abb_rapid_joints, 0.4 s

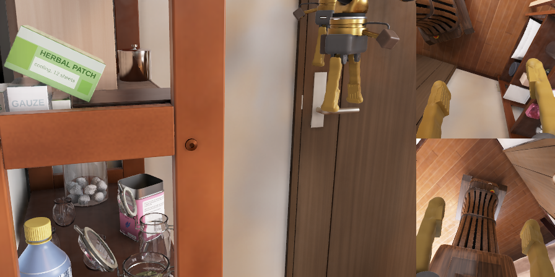R joints 119 4 83 81 118 90 -105, 428 46 332, 0 0 -100, 0 -100 0, 100. L joints 171 -16 -33 138 25 -45 -51, 267 337 285, -2 0 -100, 1 100 0, 100. Torso joints 326. Camera -39 1127 429, 60 -76 -26, -78 -62 0
T_ROB_R: MoveAbsJ [119.0,4.5,82.7,81.4,118.3,89.8,-105.1], vmax, fine, tool0;
T_ROB_R: g_MoveTo 100.0;
T_ROB_L: MoveAbsJ [171.2,-15.8,-32.7,138.4,25.3,-45.4,-50.7], vmax, fine, tool0;
T_ROB_L: g_MoveTo 100.0;
Set_torso [325.6];

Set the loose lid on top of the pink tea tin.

T_ROB_L: MoveAbsJ [160.5,-17.6,-26.2,130.0,21.7,-41.5,-50.5], vmax, fine, tool0;
